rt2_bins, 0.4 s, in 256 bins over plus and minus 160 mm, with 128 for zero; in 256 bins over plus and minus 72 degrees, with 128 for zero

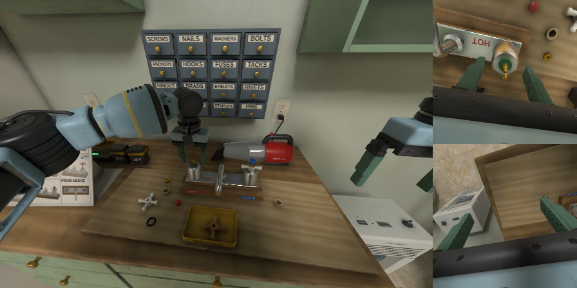R 425 -302 244, -1 0 -100, 0 100 0, 110. L 573 141 132, 0 1 -100, 1 100 1, 63. Base. Head 7 32. Camera 188 11 455, 84 11 -54, 12 -99 0

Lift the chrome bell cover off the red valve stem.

0 128 128 128 128 128 128 0 128 128 108 128 128 128 109 128 128 128 128 128
